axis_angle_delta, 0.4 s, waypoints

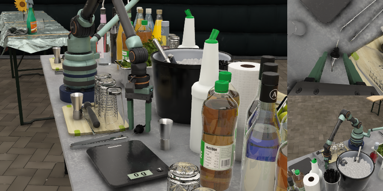R 418 -142 22, 3 -1 -100, -97 -24 -3, 47. Camera 1116 -1037 497, -58 76 -31, 79 61 1

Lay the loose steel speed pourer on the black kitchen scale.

position: 0.0 0.0 0.1; gripper: 1.9
